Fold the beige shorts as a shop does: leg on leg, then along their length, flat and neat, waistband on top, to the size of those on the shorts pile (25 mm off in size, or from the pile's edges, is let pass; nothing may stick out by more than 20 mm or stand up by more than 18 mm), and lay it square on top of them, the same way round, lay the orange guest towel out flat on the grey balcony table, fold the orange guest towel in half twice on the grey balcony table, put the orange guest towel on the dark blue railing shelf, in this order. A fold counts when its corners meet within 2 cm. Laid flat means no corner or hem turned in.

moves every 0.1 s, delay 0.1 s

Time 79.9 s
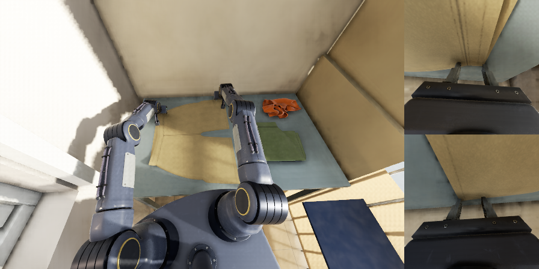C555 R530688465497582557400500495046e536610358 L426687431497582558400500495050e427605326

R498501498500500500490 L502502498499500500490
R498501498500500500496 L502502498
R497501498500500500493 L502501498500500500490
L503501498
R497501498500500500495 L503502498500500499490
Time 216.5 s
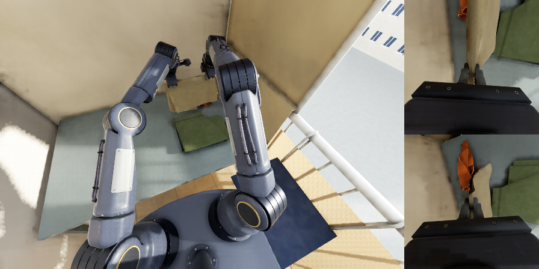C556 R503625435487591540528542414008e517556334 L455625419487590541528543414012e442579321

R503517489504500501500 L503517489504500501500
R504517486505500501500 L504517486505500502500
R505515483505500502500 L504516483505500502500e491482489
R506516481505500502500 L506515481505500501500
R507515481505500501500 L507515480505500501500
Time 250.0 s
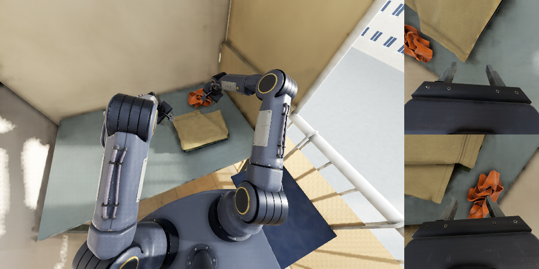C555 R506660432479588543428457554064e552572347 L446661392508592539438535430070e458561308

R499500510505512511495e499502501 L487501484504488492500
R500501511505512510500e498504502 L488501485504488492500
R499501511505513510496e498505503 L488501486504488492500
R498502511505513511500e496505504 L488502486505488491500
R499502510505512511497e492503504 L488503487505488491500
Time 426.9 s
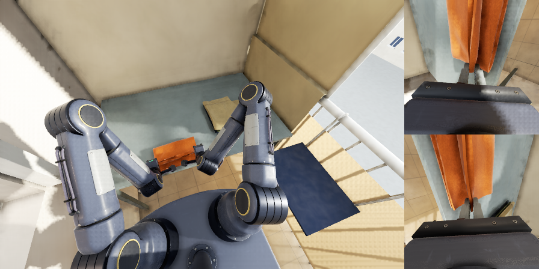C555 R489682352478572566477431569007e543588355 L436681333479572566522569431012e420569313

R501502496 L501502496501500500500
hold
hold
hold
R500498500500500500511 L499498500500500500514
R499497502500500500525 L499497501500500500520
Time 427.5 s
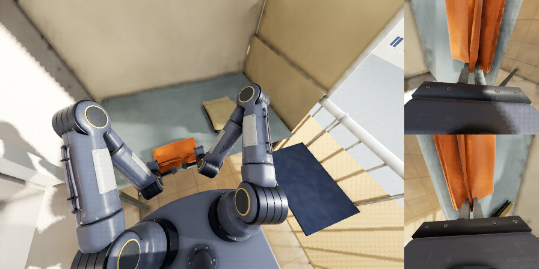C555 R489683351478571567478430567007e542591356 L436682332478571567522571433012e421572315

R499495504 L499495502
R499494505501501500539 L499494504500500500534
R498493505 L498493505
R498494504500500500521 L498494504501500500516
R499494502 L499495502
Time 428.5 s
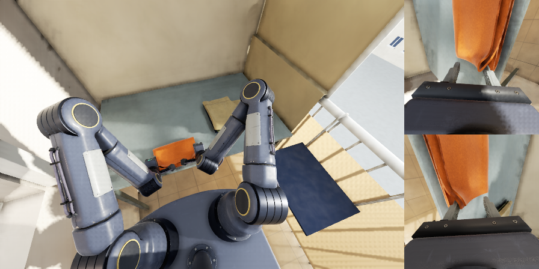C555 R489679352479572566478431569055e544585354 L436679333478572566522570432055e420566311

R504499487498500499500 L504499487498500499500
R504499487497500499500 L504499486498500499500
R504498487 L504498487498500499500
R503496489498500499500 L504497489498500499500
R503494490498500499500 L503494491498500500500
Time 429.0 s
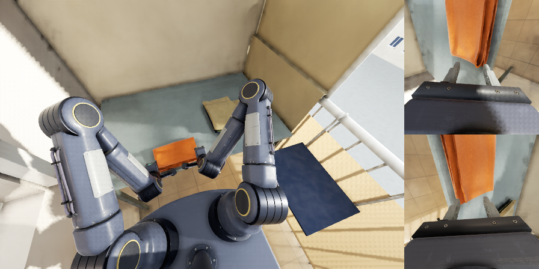C555 R491678346479575563477433571055e542585354 L438678326480575564523567429055e421565311

R502491492498500499500 L502491492497500500500
R502488495498500499500e508487494 L502488495497500499500
R501488497498500500500e510485493 L501488497498500499500
R500493498e505490496 L500492498
R500497499e501496498
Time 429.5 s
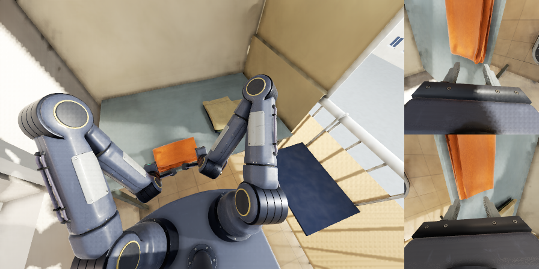C555 R492673342480577560476437574055e545579351 L439673323480577560524563426055e421557305

Re501499500
hold
hold
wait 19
R499499501 L500499502
R498499504499500499500 L500499506
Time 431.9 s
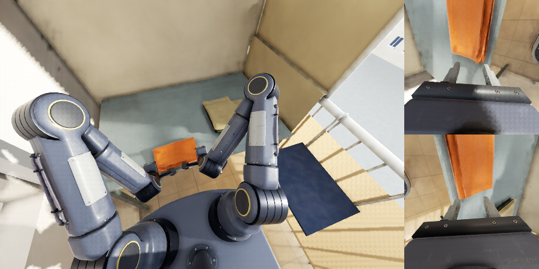C555 R492673342480578560476437574055e545578351 L439673323480578560524563426055e421557304

R496499507 L499499510499500500500
R495498509499500500500 L497499513498500499500
R494498513499500500500 L496499517
R494499517498500500500 L495499521499500499500
R493501520498500499500 L494500523498500500500
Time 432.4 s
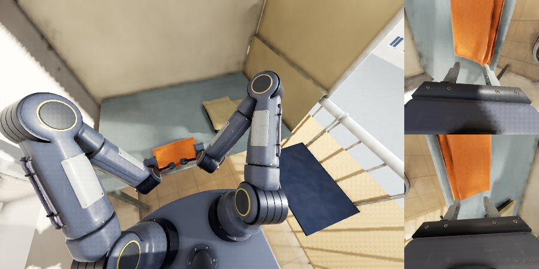C555 R490672347481579558476439575055e547575349 L438673330481579558524561425055e419554301

R492503521498500499500e506499499 L493502523497500500500
R493507519498500499500 L493507520497500499500
R495511517498500499500 L494511517498500499500
R496513512498500500500 L496513511499500499500
R498512505 L498513504
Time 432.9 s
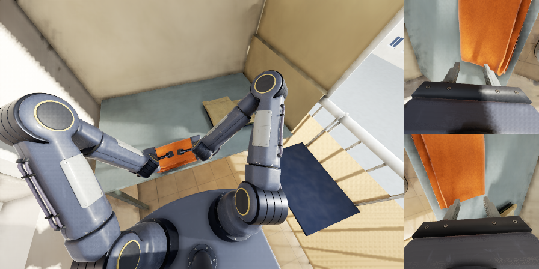C555 R486676358483582555475442578055e549575349 L434676342482582555525558422055e418555301

R500510500 L500511500
R500508499 L500508499
R500504499 L500504500
R500501499
L500500499
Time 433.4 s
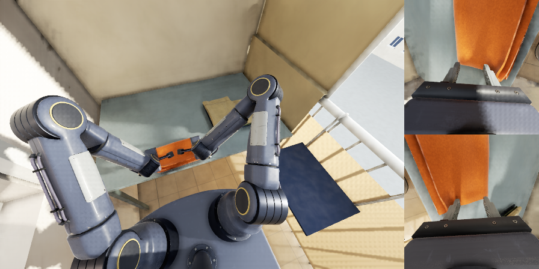C555 R486681360482582554475443578055e548579351 L434681343482582555525557422055e417560305

hold
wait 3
B499500500
B498500500
B497500500
B497500500
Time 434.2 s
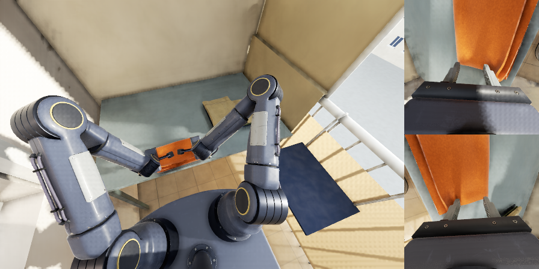C555 R486681360482582554475443578055e548579351 L434681343482582555525557422055e417560305

B497500500
B496500500
B495500500
B495500500
B496500500
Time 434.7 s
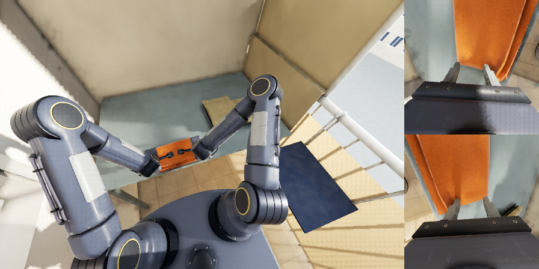C555 R486681360482582554475443578055e548580352 L434681343482582555525557422055e416560305

B496500500
B495500500
B494500500
B494500500
B495500500
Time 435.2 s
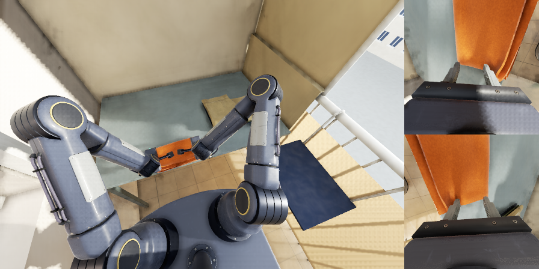C555 R486681360482582554475443578055e548580352 L434681343482582555525557422055e416560305

B495500500
B495500500
B495500500
B495500500
B495500500
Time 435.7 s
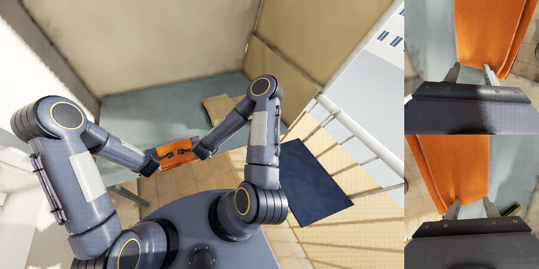C555 R486681360482582554475443578055e548580352 L434681343482582555525557422055e416560305

B496500500
B497500500
B497500500
B497500500
B497500500
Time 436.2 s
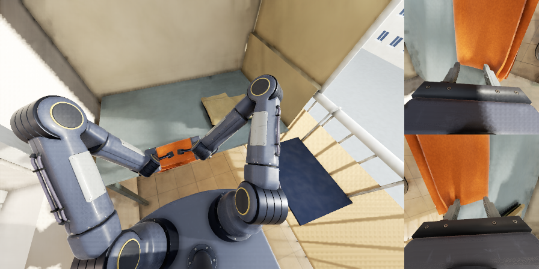C555 R486681360482582554475443578055e548580351 L434681343482582555525557422055e417560305

B497500500
hold
hold
hold
hold
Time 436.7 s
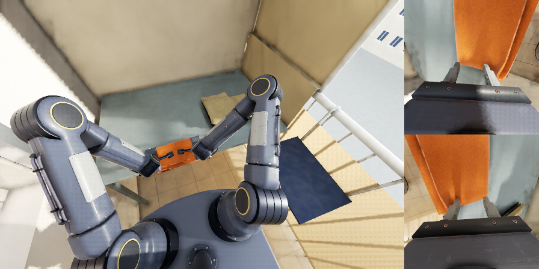C555 R486681360482582554475443578055e548580351 L434681343482582555525557422055e417560305

R500499499 L500499499
R500496499 L500496499
R501492499501500500505 L500492499501500500505
R501488498502500500500 L501488498
R502485496502500501512 L502486496502500501512
R503486490503499501500 L504487489503500501500
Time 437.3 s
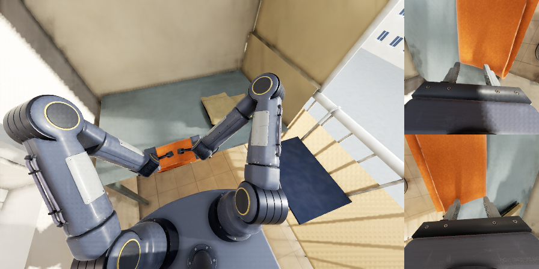C555 R486678359482581555475442578055e549577350 L434678343482582555525558422055e417557303

R505489484503500501511 L505489483503500501520
R507492478504500501500 L507492478503500501500
R509496475504500501511 L508495475504500501512
R508503475504500501500 L508503475504500502500
R507510477505500501508 L507510478505500502508
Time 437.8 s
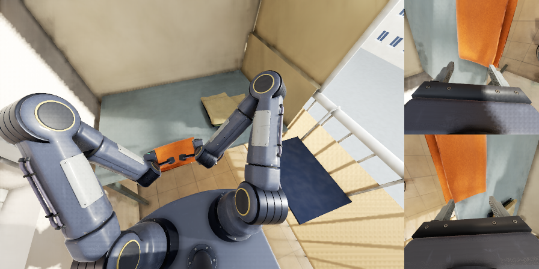C555 R489673352480578559476438574083e547575349 L436673335481578559524562425082e418555301

R504516485505500502500e484537516 L505516485505500502500
R502520493504500501505 L502520493504500501505
R501523498503501501500 L501523498503500501500
R499523501502500501500 L499523501
R498521508 L497521508501500500500
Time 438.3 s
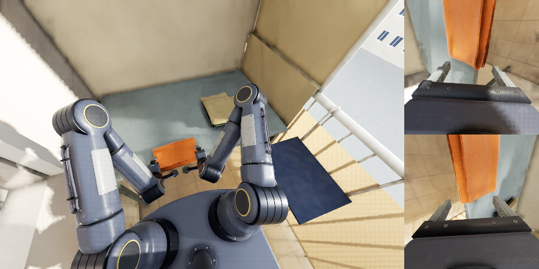C555 R491682344479572566478431569100e539592356 L439682327479573565522569431101e423572315

R495516515 L495516515501500500500
R494508517 L495508516
R495503515500500500503 L495503514
R496500511 L496500511
R497499507 L497500507
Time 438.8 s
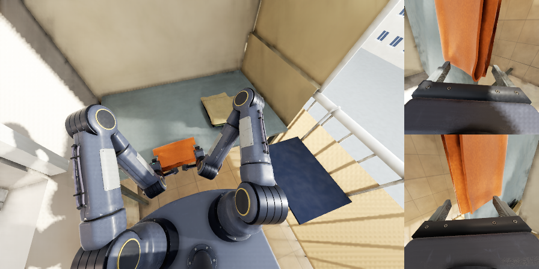C555 R489689351478572566478430568100e540596357 L437689334479572566522570432101e421578318

L498499504
R500499500
hold
hold
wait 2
R499499502500500500495 L500500502500500500497
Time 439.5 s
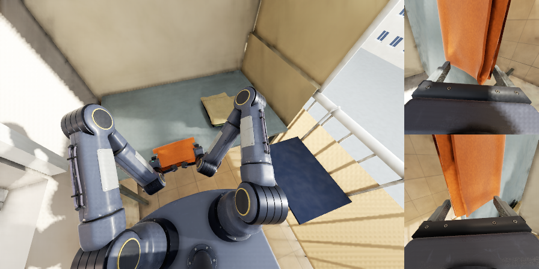C555 R488689353478572566478431568103e541595357 L436689336479572566522570432101e420577317

R498499504500500500486 L499499504
R499498502 L499498502
R500497499500500500475 L500497499
R501496496 L501496496499500500480
R502496495499500499476 L501495495498500499469
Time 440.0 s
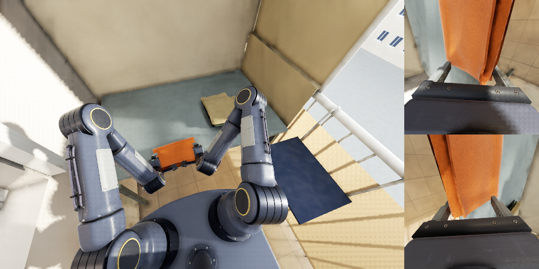C555 R488689354478572566478431568091e541594356 L436689337479572566522569431098e420576317

R502495494498500499500 L501495495498500499500
R501494495498500499489 L501495494498500499487
R501496495498500499500 L502495495498500500500
R501496496498500499489 L501496496498500500489
R501496496497500499500 L501497496498500499500
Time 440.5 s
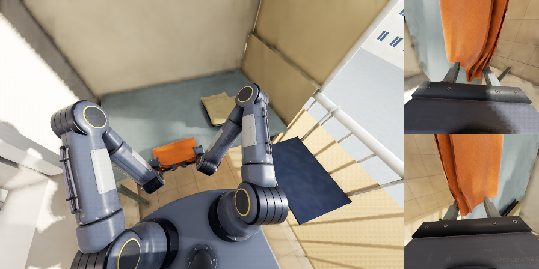C555 R488687352479574564477433571056e541590356 L436686335480575563523567429056e420572315

R500496497498500500489 L501497496498500499489
R501498497498500500500 L501498497498500499500
R501499497498500499490 L501499497498500499490
R501499496498500499500 L501499496498500499500
R501499496498500499490 L501499496498500500490
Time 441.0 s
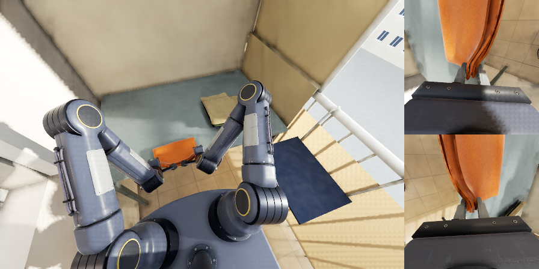C555 R489685350480578560476437574024e542587355 L437686333481578560524563426024e419569313

R501500497498500499500 L501499497498500500500
R501500497498500500493 L501500497498500499493
R501500497499500500493 L501500497499500499493
R501499498500500500494 L500499497499500500495
R500499498500500500494 L500499498500500500495
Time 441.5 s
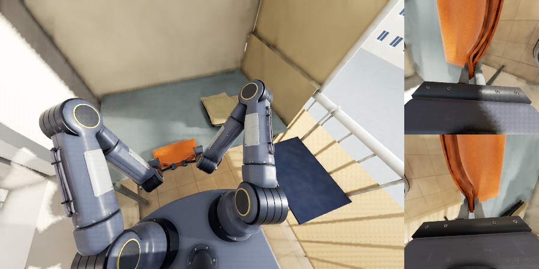C555 R489685349481580558475439576011e543586354 L437685332482580558525560424010e419567312

R500498499500500500494 L500499499500500500495
L500499499
R500499499500500499495 L500498500
R500499499500500499495
R500499499500500500495
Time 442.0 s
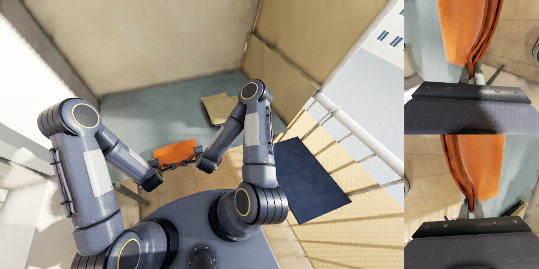C555 R489685349481580557475440576010e543585354 L437685332482580557525560424010e419567311

hold
hold
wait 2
R500496500 L500496500
R500491501 L499491500
R500486502e507486494 L499486501
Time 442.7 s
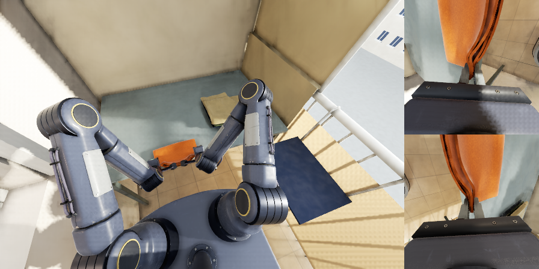C555 R489684349481580557475440576010e543585354 L437684332482580557525560424009e419566311

R499481503e509481492 L498481503
R499476505 L498476505
R498471506 L497472506
R497470507 L497470507
R497470509501500500500 L497470508501500501500
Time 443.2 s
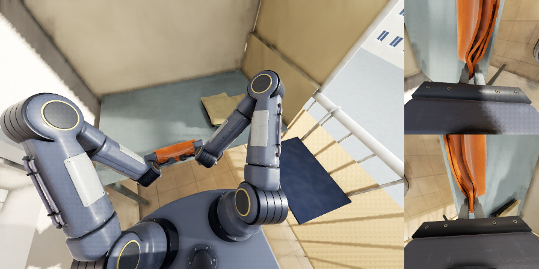C555 R489675351481580557475440576010e547572348 L436675334482580557525560424009e419554300

R497470510 L497470509
R497470510501500500500 L496470510501500501500
R497470508502500500500e511477478 L497470509502500500500
R497469507 L497469508
R498469506502500501500 L498469506502500501500
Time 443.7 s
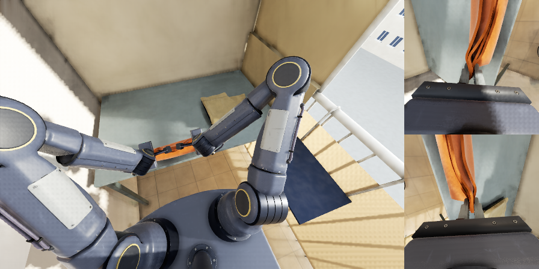C555 R487657357481579559476438575010e552556336 L435657340481579559524562425009e421540283

R498469505 L498470505
R499473504502500500500 L498473504502500501500
R499478503502499500500 L499478502502500501500
R499485502 L499484501
R500489501501500500500 L499489501
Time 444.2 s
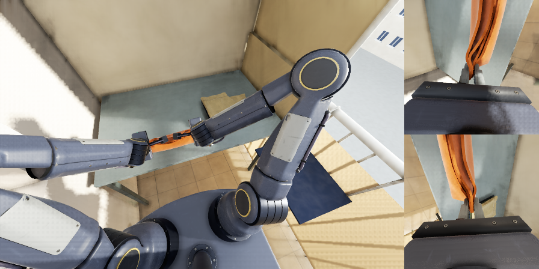C555 R486642360480577561476436573010e557546323 L434642343481577561524564427009e421534268

R500494500 L500494500
hold
L500499499
hold
hold
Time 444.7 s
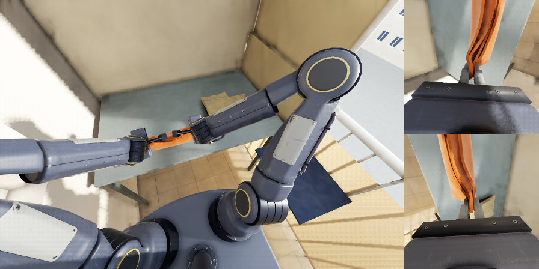C555 R486640361480577561476436573010e557544320 L433640343480577561524564427009e421533266

hold
hold
hold
hold
hold
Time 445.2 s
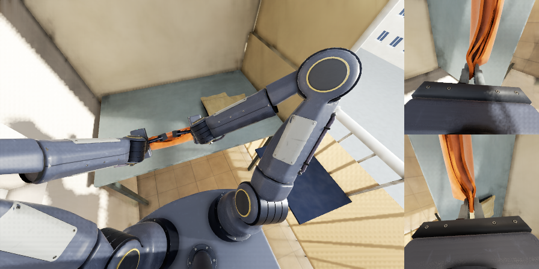C555 R486640360480577561476436573010e557544321 L433640343480577561524564427009e421533266

hold
hold
hold
B500500499
B500500495
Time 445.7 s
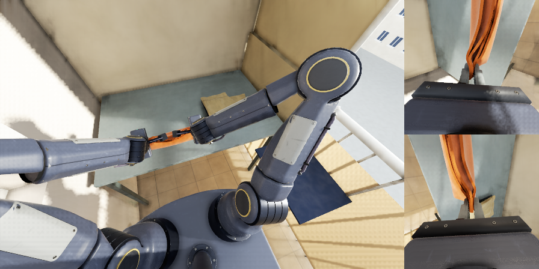C555 R486640360480577561476436573010e557544321 L433640343480577561524564427009e421533266

B501501489
B502501482
R500499499 B503501474
B504502468
B505502463
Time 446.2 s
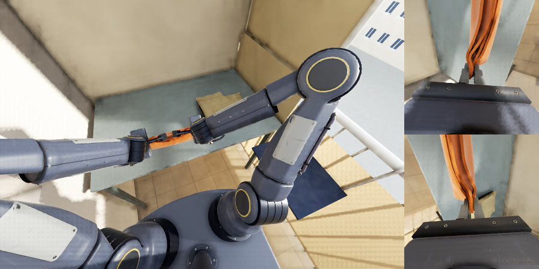C555 R486640361480577561476436573010e557544321 L433640344480577561524564427009e421533266

B505502456
B506503450
B507503445
B507503439
R500499500500501501500 B507503436
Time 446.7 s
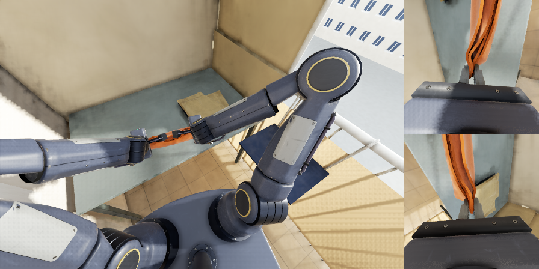C555 R486639361480576561476436572010e557544321 L433640344480577561524564427009e421533266

B508503431
B509504429
B509504424
B510504420
B510504419
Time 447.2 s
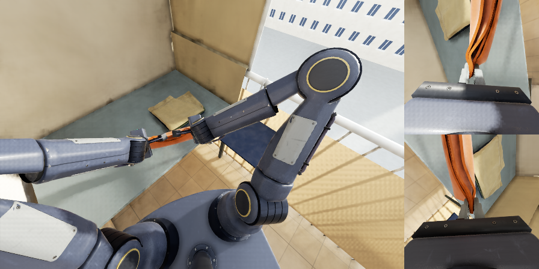C555 R486639361480576561476435573010e558544320 L433640343480577561524564427009e421533266

B509504419
B510504416
B510504417
B510504417
B510504416
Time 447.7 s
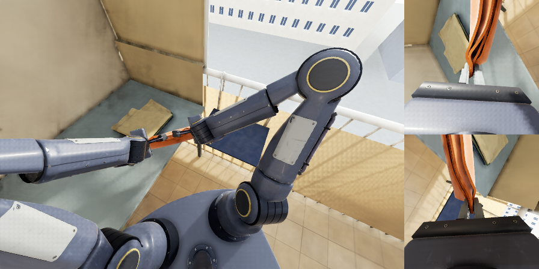C555 R486639361480576561476435573010e557544320 L433640343480577561524564427009e421533266

B510504417
B510504420
B509503423
B508503427
B508504429
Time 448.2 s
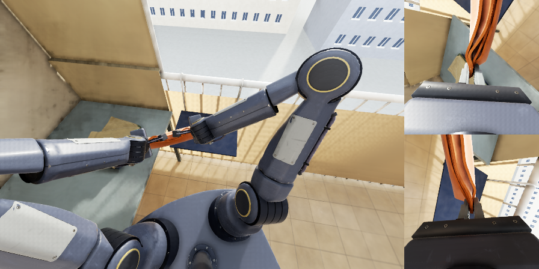C555 R486639361480576561476435573010e558544320 L434640343480577561524564427009e421533265

B508504431
B508503436
B507503443
B507503447
B506502452
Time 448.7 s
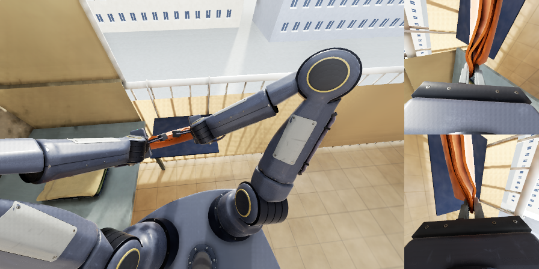C555 R486639360480576561476435573010e557544320 L433640343480577561524564427009e421533265

B505502458
B504502464
B503502471
B503501477
B502501484
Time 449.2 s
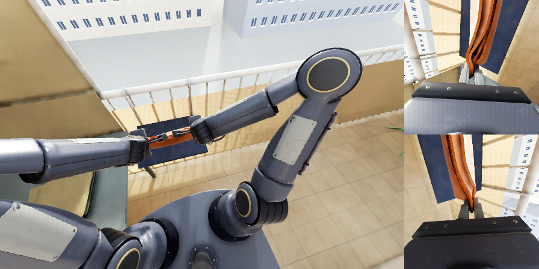C555 R486639361480576561476435573010e558544320 L433640343480577561524564427009e421533266

B501500491
hold
hold
hold
hold
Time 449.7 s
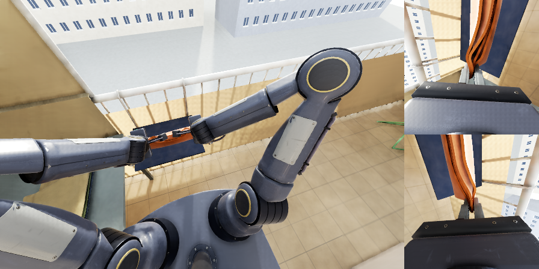C555 R486639361480576561476435573010e557544320 L433640343480577561524564427009e421533266

hold
hold
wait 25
R499499501 L498499501
R497499504 L496499504
R494500508501501501500 L494500508501501501500
